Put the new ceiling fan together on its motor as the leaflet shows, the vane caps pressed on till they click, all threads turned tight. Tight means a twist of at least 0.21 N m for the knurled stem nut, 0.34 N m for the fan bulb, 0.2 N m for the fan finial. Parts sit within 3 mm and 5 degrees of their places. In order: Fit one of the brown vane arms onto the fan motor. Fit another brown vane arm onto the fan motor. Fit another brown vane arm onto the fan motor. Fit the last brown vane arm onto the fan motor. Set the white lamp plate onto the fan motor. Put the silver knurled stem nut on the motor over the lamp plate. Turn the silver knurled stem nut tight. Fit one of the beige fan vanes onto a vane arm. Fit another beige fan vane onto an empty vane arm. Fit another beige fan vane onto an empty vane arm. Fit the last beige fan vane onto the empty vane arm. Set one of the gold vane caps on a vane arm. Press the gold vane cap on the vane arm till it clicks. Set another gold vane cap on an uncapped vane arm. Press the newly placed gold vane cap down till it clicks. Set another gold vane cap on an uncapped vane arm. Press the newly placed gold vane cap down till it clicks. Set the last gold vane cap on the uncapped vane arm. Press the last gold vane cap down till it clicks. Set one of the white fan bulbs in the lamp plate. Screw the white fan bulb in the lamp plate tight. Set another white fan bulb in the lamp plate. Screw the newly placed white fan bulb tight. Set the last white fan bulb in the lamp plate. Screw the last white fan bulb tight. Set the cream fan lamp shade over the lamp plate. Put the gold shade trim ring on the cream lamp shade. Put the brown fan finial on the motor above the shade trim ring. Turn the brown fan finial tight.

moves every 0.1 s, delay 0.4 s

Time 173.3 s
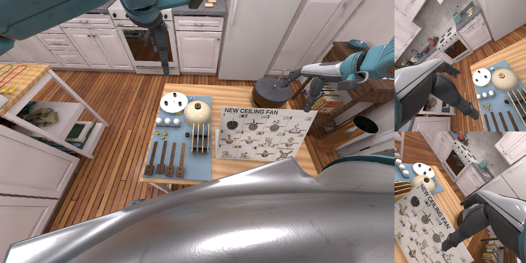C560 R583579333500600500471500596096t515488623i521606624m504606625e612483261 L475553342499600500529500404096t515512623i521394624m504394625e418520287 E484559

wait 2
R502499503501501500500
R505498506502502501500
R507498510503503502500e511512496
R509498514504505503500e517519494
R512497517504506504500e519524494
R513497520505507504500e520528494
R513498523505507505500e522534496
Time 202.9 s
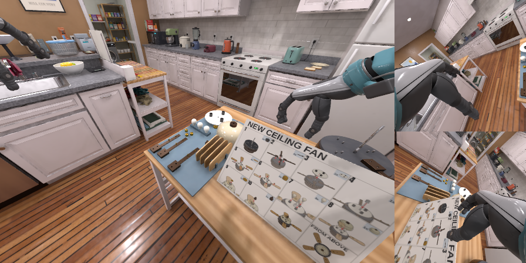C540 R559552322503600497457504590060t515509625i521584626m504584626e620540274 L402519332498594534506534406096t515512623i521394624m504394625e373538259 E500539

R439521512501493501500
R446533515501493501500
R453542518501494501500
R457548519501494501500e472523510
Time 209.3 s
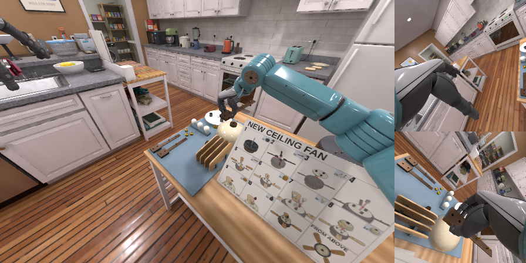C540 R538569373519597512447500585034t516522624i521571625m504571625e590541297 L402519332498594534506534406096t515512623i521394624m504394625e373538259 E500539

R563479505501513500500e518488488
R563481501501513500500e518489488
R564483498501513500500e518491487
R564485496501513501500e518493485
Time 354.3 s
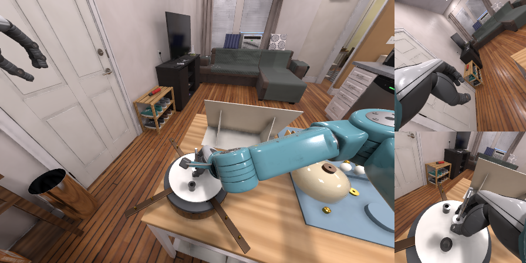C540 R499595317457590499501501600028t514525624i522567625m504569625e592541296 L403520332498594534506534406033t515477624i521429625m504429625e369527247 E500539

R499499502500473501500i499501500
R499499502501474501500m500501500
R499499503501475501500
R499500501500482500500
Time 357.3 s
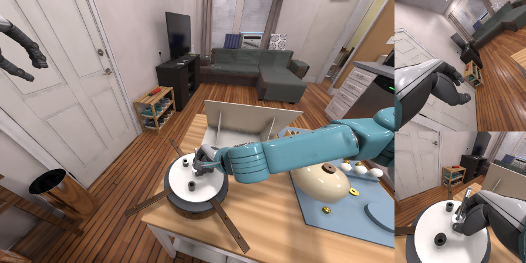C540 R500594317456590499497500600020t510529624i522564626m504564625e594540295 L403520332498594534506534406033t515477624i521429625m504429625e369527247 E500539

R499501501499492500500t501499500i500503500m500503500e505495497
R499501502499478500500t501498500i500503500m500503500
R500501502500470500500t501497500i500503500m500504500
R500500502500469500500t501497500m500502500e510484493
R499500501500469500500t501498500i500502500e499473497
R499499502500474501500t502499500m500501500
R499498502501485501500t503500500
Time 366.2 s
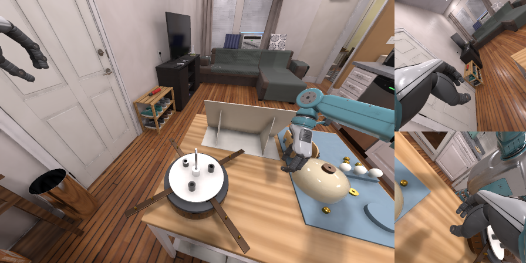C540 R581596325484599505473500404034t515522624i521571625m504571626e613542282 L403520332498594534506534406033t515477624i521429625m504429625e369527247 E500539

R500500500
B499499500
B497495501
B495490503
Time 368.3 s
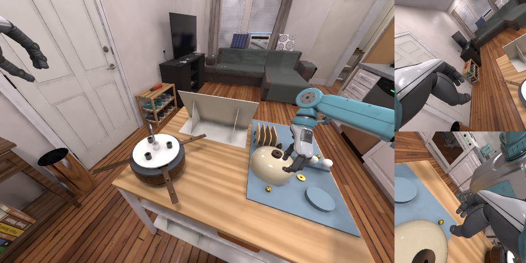C540 R581596325485599505474501404034t515522624i521571625m504571626e616542281 L403520332498594534506534406033t515477624i521429625m504429625e373527245 E500539

B468437515
B468437515
B468438515
B469440515
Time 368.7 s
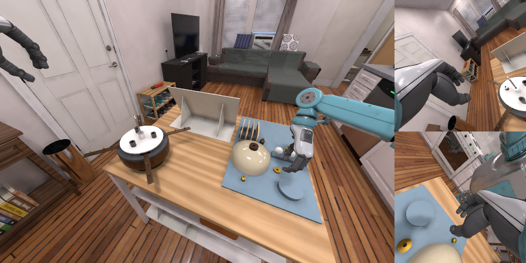C540 R581596325485599505474501404034t515522624i521571625m504571626e613542282 L403520332498594534506534406033t515477624i521429625m504429625e369527247 E500539

B471443514
B472445513
B473448512
B475451512
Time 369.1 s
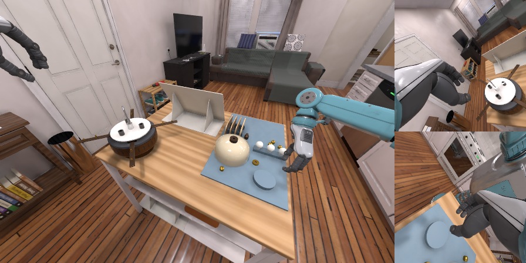C540 R581596325485599505474501404034t515522624i521571625m504571626e616542281 L403520332498594534506534406033t515477624i521429625m504429625e372527245 E500539

B477455511
B479459510
B481464509
B483468508
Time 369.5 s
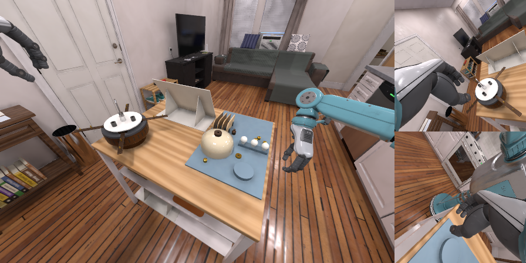C540 R581596325485599505474501404034t515522624i521571625m504571626e615542281 L403520332498594534506534406033t515477624i521429625m504429625e372527245 E500539

B486473506
B488478505
B491483504
B494487503
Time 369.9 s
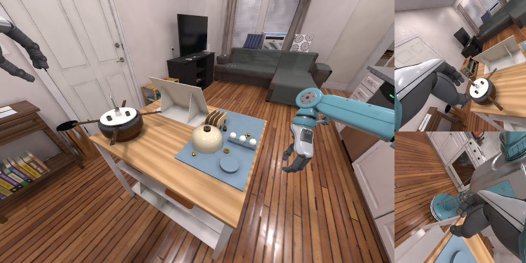C540 R581596325485599505474501404034t515522624i521571625m504571626e614542282 L403520332498594534506534406033t515477624i521429625m504429625e371527246 E500539

B497493502
B499497501
B500496504
B501490510
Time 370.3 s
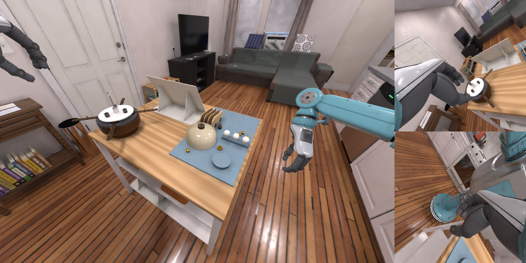C540 R581596325485599505474501404034t515522624i521571625m504571626e613542282 L403520332498594534506534406033t515477624i521429625m504429625e370527247 E500539

B503483517
B504476523
B504470528
B505465533
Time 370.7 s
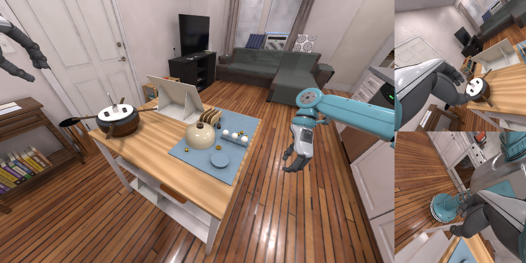C540 R581596325485599505474501404034t515522624i521571625m504571626e614542283 L403520332498594534506534406033t515477624i521429625m504429625e371527246 E500539

B507461539
B508456544
B508451548
B509446553
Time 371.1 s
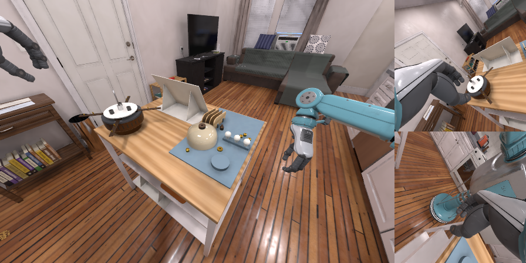C540 R581596325485599505474501404034t515522624i521571625m504571626e614542284 L403520332498594534506534406033t515477624i521429625m504429625e371527245 E500539

B511442557
B512439560
B512437562
B513435565
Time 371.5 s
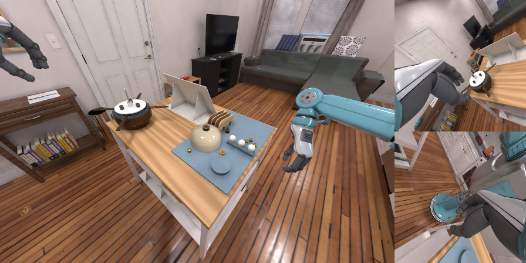C540 R581596325485599505474501404034t515522624i521571625m504571626e615542285 L403520332498594534506534406033t515477624i521429625m504429625e372527245 E500539

B513433567
B513431568
B514430569
B514429569
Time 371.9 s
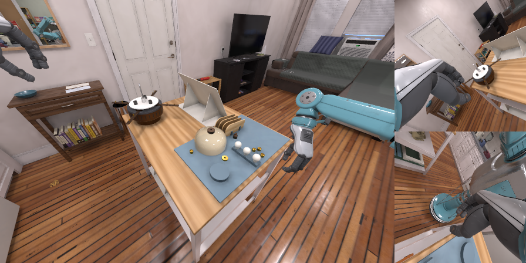C540 R581596325485599505474501404034t515522624i521571625m504571626e613542282 L403520332498594534506534406033t515477624i521429625m504429625e369527247 E500539

B514430569
B514431569
B513432568
B513433565
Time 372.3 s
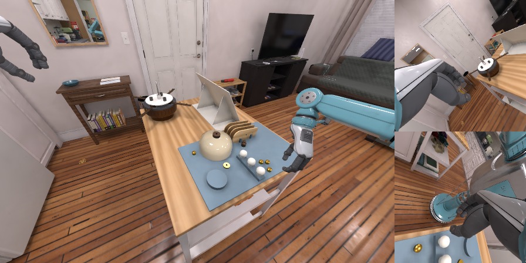C540 R581596325485599505474501404034t515522624i521571625m504571626e615542286 L403520332498594534506534406033t515477624i521429625m504429625e372527244 E500539

B512436563
B512439560
B511442557
B510446554
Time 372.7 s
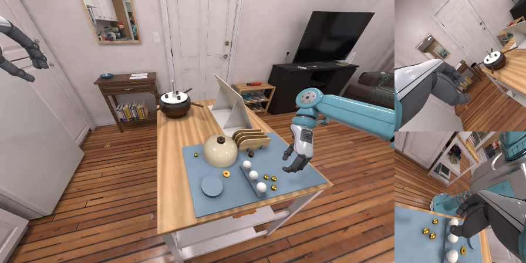C540 R581596325485599505474501404034t515522624i521571625m504571626e615542286 L403520332498594534506534406033t515477624i521429625m504429625e372527244 E500539

B509450550
B508455545
B506460539
B505465534
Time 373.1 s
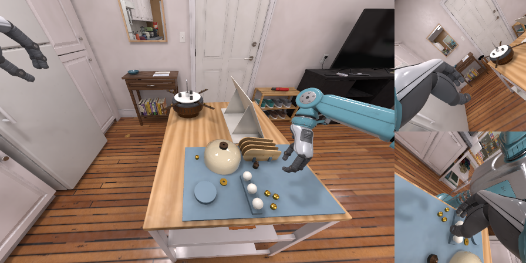C540 R581596325485599505474501404034t515522624i521571625m504571626e614542285 L403520332498594534506534406033t515477624i521429625m504429625e371527245 E500539

B505470530
B504475524
B503481518
B502488512
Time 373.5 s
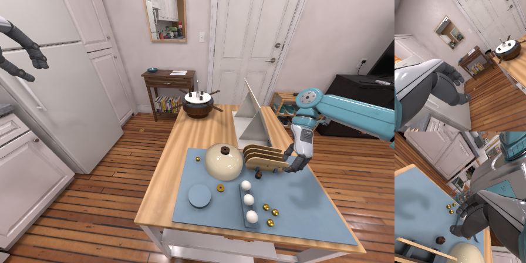C540 R581596325485599505474501404034t515522624i521571625m504571626e614542284 L403520332498594534506534406033t515477624i521429625m504429625e371527245 E500539

B501494506
hold
hold
hold
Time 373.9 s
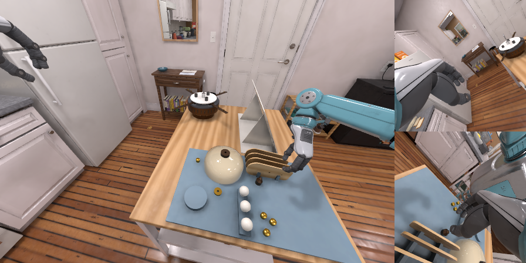C540 R581596325485599505474501404034t515522624i521571625m504571626e613542283 L403520332498594534506534406033t515477624i521429625m504429625e369527247 E500539

hold
R499500501
R496501506500499500500
R493503512500497500500
